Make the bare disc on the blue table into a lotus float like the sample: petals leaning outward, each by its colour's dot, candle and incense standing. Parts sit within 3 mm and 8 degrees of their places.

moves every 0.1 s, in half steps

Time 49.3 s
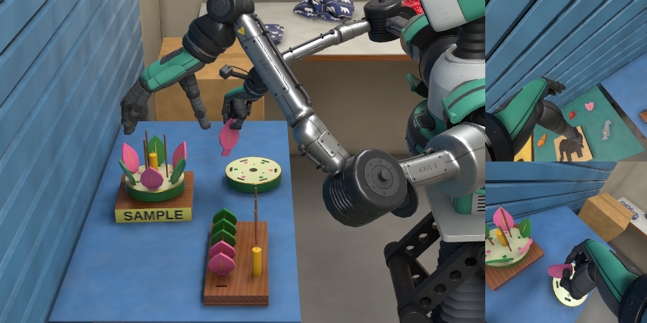C527 R489715705480597485458505591000t516537606i519553608m506545563r490542556l478542551e585649722 L467633539499600500600501497096t515512623i521394624m504394625r487393622l472396602e542642498

R544526625
R543532617
R535536597
R527538575
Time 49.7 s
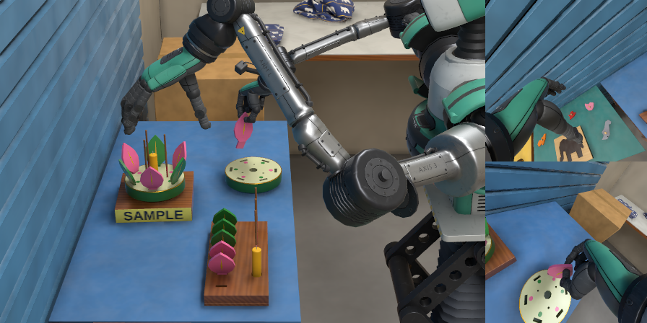C527 R498722728481597485458506591000t516537606i519553608m506545563r490542556l478542551e598648724 L467633539499600500600501497096t515512623i521394624m504394625r487393622l472396602e542642498

R515536544t505515491i504484487r500501500
R507530516
R502518500
R500508500
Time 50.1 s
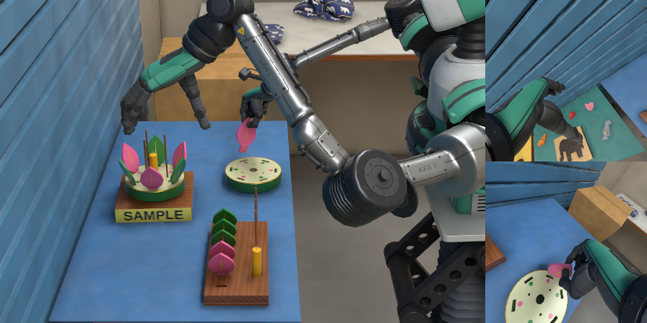C527 R499728732481597485458505591000t519536606i519553608m506545563r490543556l478542551e599648724 L467633539499600500600501497096t515512623i521394624m504394625r487393622l472396602e542642498

hold
hold
hold
hold
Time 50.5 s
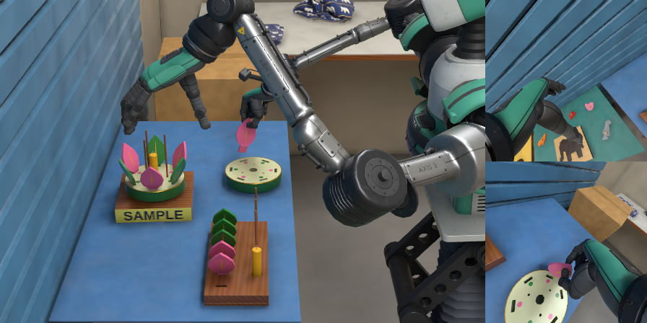C527 R500728732481597485458505591000t519536606i519552608m506545563r490543556l478542551e599648724 L467633539499600500600501497096t515512623i521394624m504394625r487393622l472396602e542642498

Rt501516491i504485488
hold
hold
R502508500498486502500
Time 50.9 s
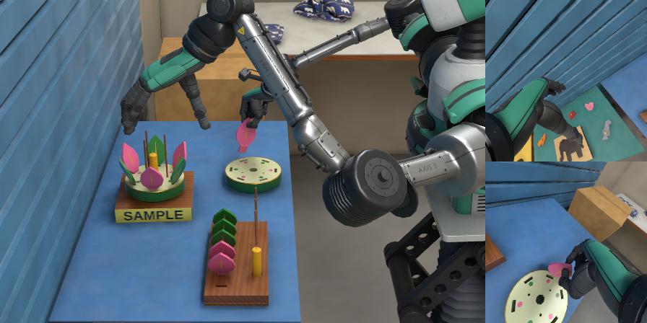C527 R499728732481597485457505590000t519537606i519552608m506545563r490543556l478542551e599648724 L467633539499600500600501497096t515512623i521394624m504394625r487393622l472396602e542642498

R502516500495474503500
R502516502495472503500
R502512502497476504500
R502510502498486502500
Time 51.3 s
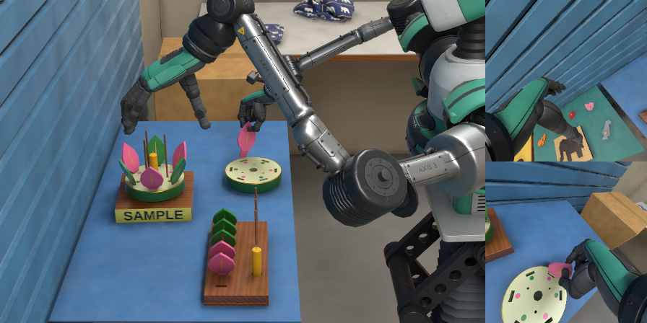C527 R500732732482596479441507581000t519537606i519552607m506545563r490543556l478542551e600648725 L467633539499600500600501497096t515512623i521394624m504394625r487393622l472396602e542642498

R502510500
R500510498
R500508500
R504504499
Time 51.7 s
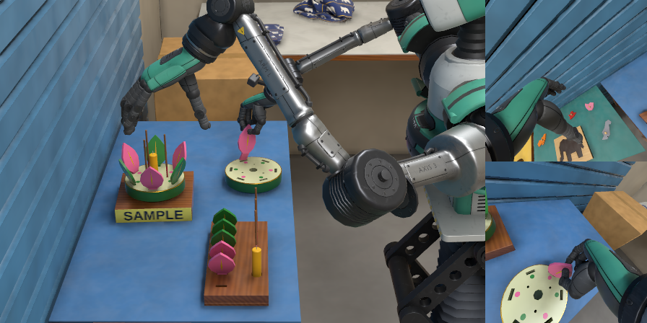C527 R500733732483596478441508580000t519537605i519552607m506545563r490543556l478542551e600648725 L467633539499600500600501497096t515512623i521394624m504394625r487393622l472396602e542642498

R508502500
R508500502
R505500503498500498500
R497502504496502489500
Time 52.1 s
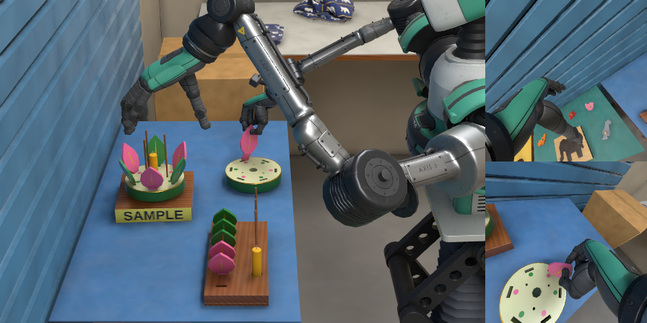C527 R501734732484596477441509580000t519537605i519552607m506545563r490543556l478542551e601648725 L467633539499600500600501497096t515512623i521394624m504394625r487393622l472396602e542642498

R487506503494504480500t501514492
R479510504491504474500
R472512507490502467500
R470512508490502467500e422514484
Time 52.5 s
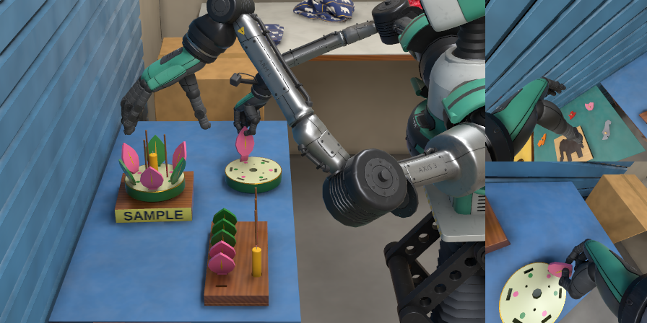C527 R497736733503596471447526580000t519537605i519552607m506545563r490543556l478542551e591651723 L467633539499600500600501497096t515512623i521394624m504394625r487393622l472396602e542642498

R472514507490500469500
R481514504492500478500
R491514502494500489500
R499510504496500497500
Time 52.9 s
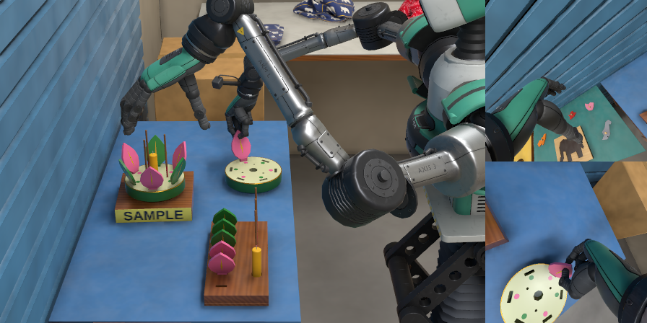C527 R495739734516593465451538579000t519537606i519552607m506545563r490543556l478542551e579653720 L467633539499600500600501497096t515512623i521394624m504394625r487393622l472396602e542642498

hold
hold
hold
hold
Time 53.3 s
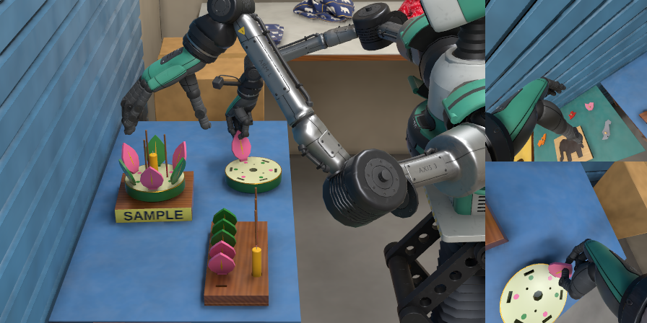C527 R495739734515592465451538579000t519537606i519552607m506545563r490543556l478542551e578653720 L467633539499600500600501497096t515512623i521394624m504394625r487393622l472396602e542642498

Rt500508496i502492495
R500502500t500501500i500499500
Rt500499500i500501500
Rt500498500i500502500
Rt500498500i500502499
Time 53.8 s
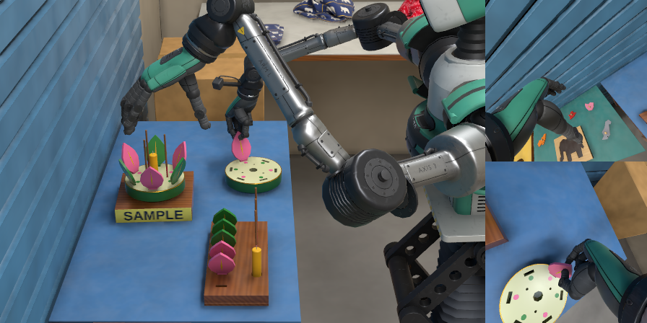C527 R495739734515592465451538579000t519535606i519554608m506545563r490543556l478542551e578653720 L467633539499600500600501497096t515512623i521394624m504394625r487393622l472396602e542642498

Rt500497501i500502499
R500498500t500494502i499508500m500499504r500498503l500499503
Rt499496500m500498507r500497504
Rt499499499m500498508r500498507l501498506
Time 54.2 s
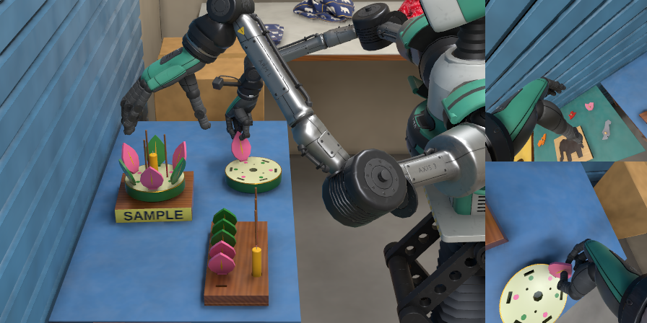C527 R495739734515593465451538579008t518530607i518561607m506543566r490541558l478541553e578653720 L467633539499600500600501497096t515512623i521394624m504394625r487393622l472396602e542642498

Rt499501499m500500506l501499503
R500496502m500501505r500499503l501498503
R499488504m500500502r500500502l501499503
R496478507m500500502r500500502
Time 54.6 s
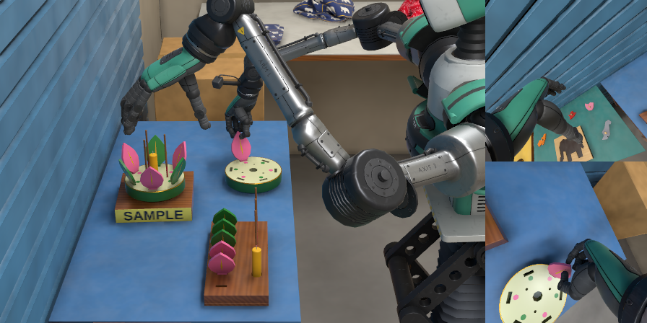C527 R494738735515593465451538579007t518531606i518563608m506543573r490540564l479539557e579653720 L467633539499600500600501497096t515512623i521394624m504394625r487393622l472396602e542642498

R494468511r500500502l500500502
R488460500500494498500m500501501r500500502
R480454478500486498500l500500501
R469450445500474500500
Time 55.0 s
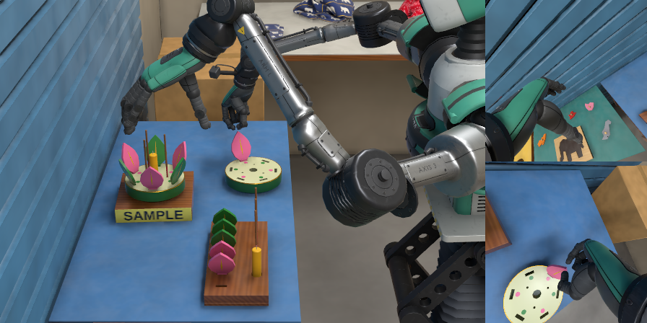C527 R492730734517592466448538576008t517531606i518563608m506543574r490540566l479539559e578652720 L467633539499600500600501497096t515512623i521394624m504394625r487393622l472396602e542642498

R464454415500462498500
R465458391500452498500
R470464377500444498500e472490488
R477470371502438498500e470492486
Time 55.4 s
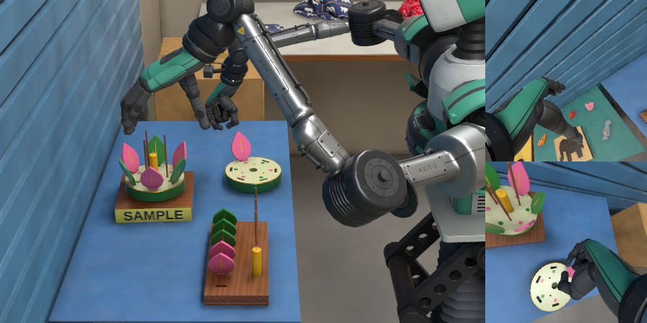C527 R485721713528592474426538555008t517531606i518563608m506544574r490540566l479539560e573650718 L467633539499600500600501497096t515512623i521394624m504394625r487393622l472396602e542642498

R484476368502432498500e465494483
R490482367500428498500e463496480
R497488365500426498500
R501492364502424498500
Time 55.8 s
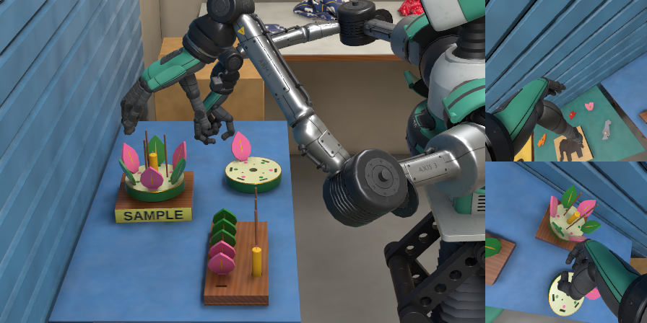C527 R482718686538592493409539512008t517531606i518563608m506544574r490540566l479539560e566649714 L467633539499600500600501497096t515512623i521394624m504394625r487393622l472396602e542642498

R503494364502422498500
R505498364502422498500e449502461
R508502363502422500500e446500454
R509504365502422500500e445504448
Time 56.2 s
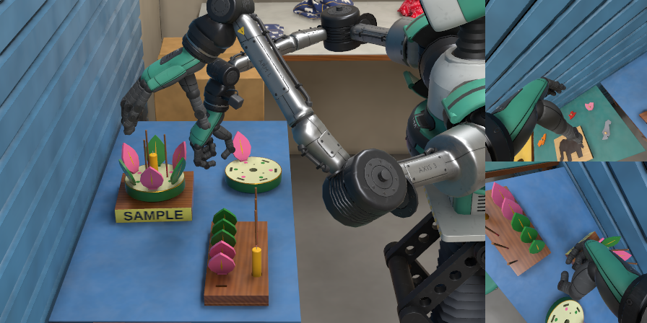C527 R483717658536592518417540461008t517531606i518563608m506544574r490540566l479539560e555650706 L467633539499600500600501497096t515512623i521394624m504394625r487393622l472396602e542642498

R511508366502424500500e447508442
R511512366502426500500e445512431
R511512367502430502500e446512424
R508516369502436502500e450512416
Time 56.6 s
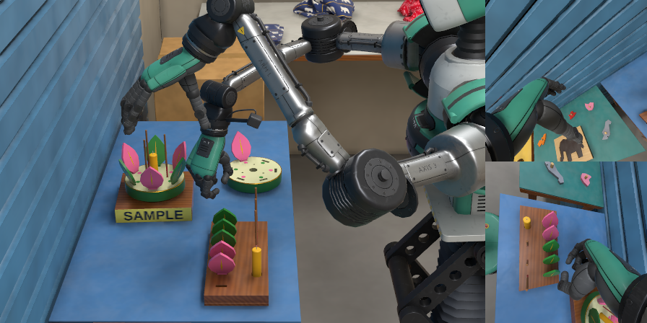C527 R484719630521591536450541424008t517531606i518563608m506544574r490540566l479539560e543652691 L467633539499600500600501497096t515512623i521394624m504394625r487393622l472396602e542642498

R508520369502440502500e455516409
R506524371502448502500e461518402
R503524376502456502500e468518396
R502530392500466502500e479520404
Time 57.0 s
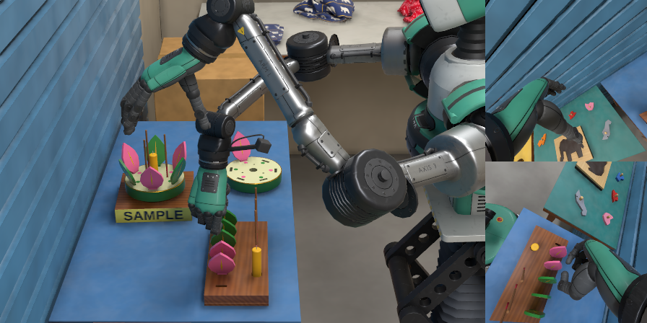C527 R484724603505590543482543411008t517531606i518563608m506544574r490540566l479539560e534656670 L467633539499600500600501497096t515512623i521394624m504394625r487393622l472396602e542642498

R498530412498482502500
R497532444500494502500
R499528477
R498520500
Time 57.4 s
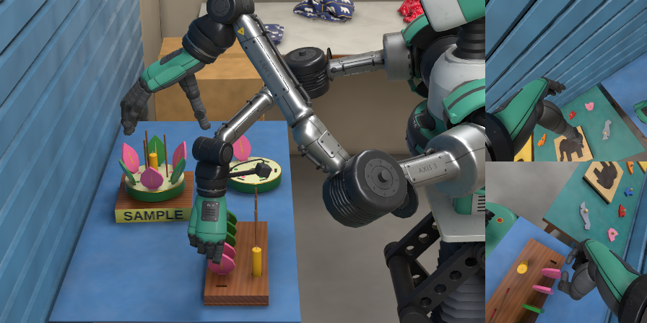C527 R484731590501590543490543410008t517531606i518563608m506544574r490540566l479539560e532659657 L467633539499600500600501497096t515512623i521394624m504394625r487393622l472396602e542642498

R499510506
R499504504
hold
R500500500
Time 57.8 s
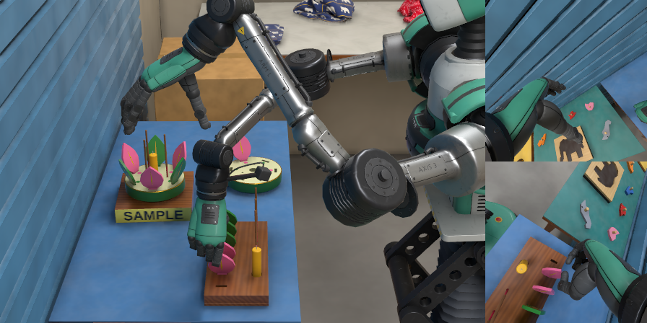C527 R483732591500590543490542410008t517531606i518563608m506544574r490540566l479539560e532660657 L467633539499600500600501497096t515512623i521394624m504394625r487393622l472396602e542642498

hold
hold
R500520508
R501538516498500500500
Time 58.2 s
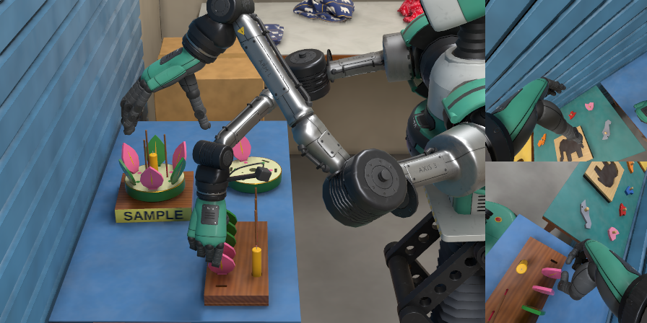C527 R483734591500591543490542410008t517531606i518563608m506544574r490540566l479539560e532661657 L467633539499600500600501497096t515512623i521394624m504394625r487393622l472396602e542642498

R502542519
R501530516
R500518510
R499508506
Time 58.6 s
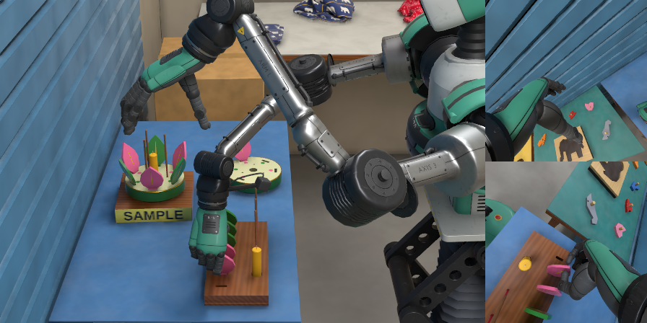C527 R484741594501591542490542410008t517531606i518563608m506544574r490540566l479539560e533664659 L467633539499600500600501497096t515512623i521394624m504394625r487393622l472396602e542642498

R502504502
hold
hold
hold
Rt500505500i500495500
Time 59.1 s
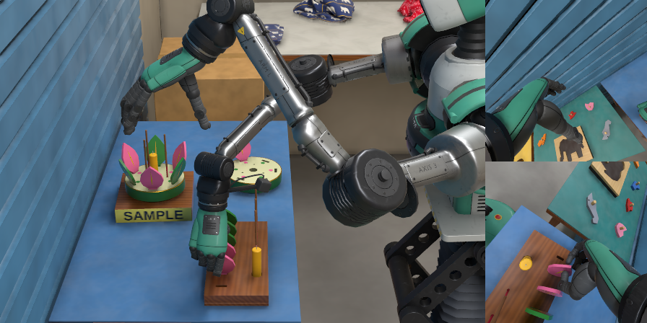C527 R484741595501591542490542410008t517531606i518563608m506544574r490540566l479539560e534665659 L467633539499600500600501497096t515512623i521394624m504394625r487393622l472396602e542642498

hold
Ri500495500
Rt500501500i501495500
Rt500497500i501495500
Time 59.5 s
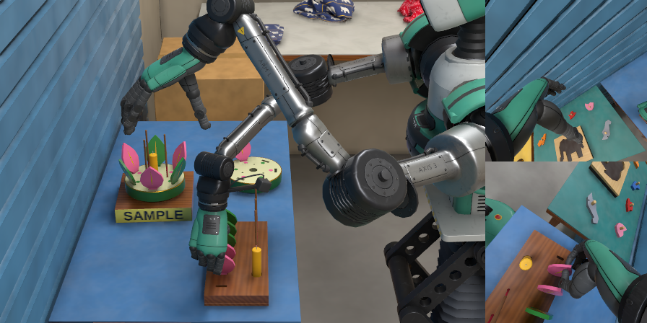C527 R484741595501591542490542410000t517535607i519557608m506544574r490540566l479539560e534665659 L467633539499600500600501497096t515512623i521394624m504394625r487393622l472396602e542642498

Ri501495500
Rt500499500i500499500
Rt500505498i500497498m500500499r500500499l500500499
Rt501512495i501492494m500500497r500500497l501500498
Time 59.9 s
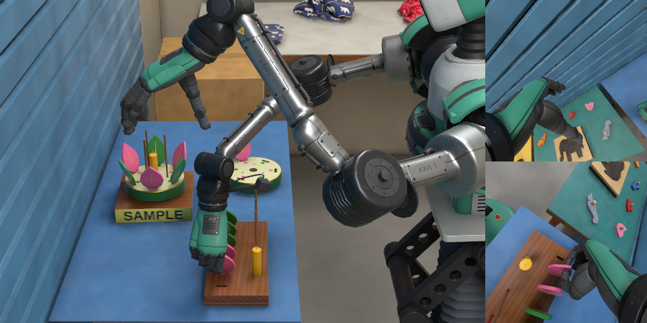C527 R484741595501591542490542410000t517535606i519553607m506544573r490540566l479539559e534665659 L467633539499600500600501497096t515512623i521394624m504394625r487393622l472396602e542642498

Rt500504500i500497500m500500501r501500500l501500500
Rt501504498i501495497m500500501r500500499
Rt501510495i502490494m500500498r500501498l500501498
R500500500t502516490i503485489m500500497r500500497l500500497
Rt502515491m500500497r500500497
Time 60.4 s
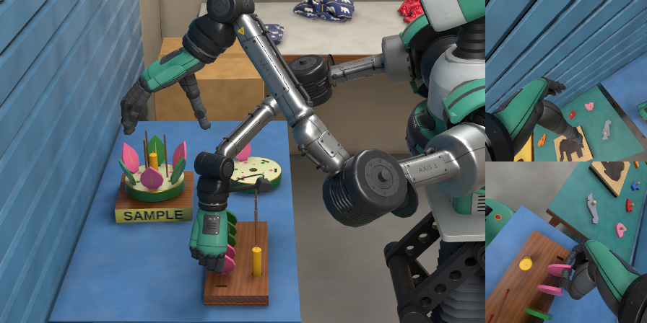C527 R484741595501591542490542410000t518536606i520553608m506544571r490541563l479539557e534665659 L467633539499600500600501497096t515512623i521394624m504394625r487393622l472396602e542642498

R500496500t502516491i503484489m500500497r500500497l501500498
R500488500m500500497l501501498
R500476500m500500497r500500497l501501498
R500464500m500500497l500500498
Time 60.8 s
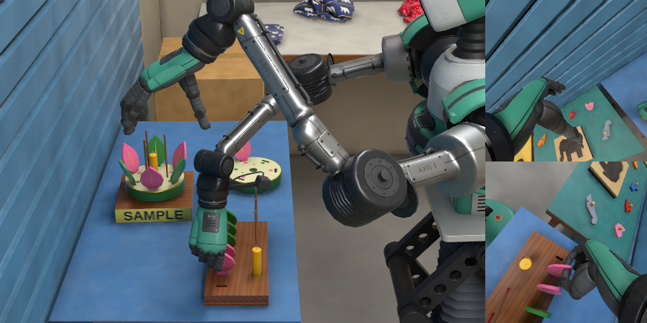C527 R484739594501591542490541410000t517536606i519553608m506544568r490541560l480540554e533664660 L467633539499600500600501497096t515512623i521394624m504394625r487393622l472396602e542642498

R502450492m500500497r500501497l500500498e493470503
R502436480
R506420469m500500497l500501498
R512402462
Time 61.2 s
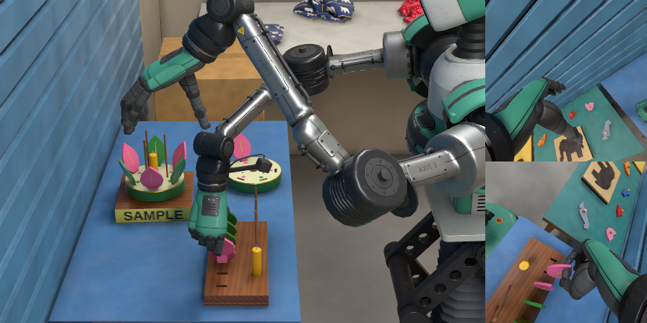C527 R484726591500591542490541410000t517536606i519552608m507544565r491541557l479540552e532657659 L467633539499600500600501497096t515512623i521394624m504394625r487393622l472396602e542642498

R521394488i504484488m500501498r499501499
R529400537e503450556
R533424586500498498500r499501499l500501499e515460595
R533454617498492498500e530478614
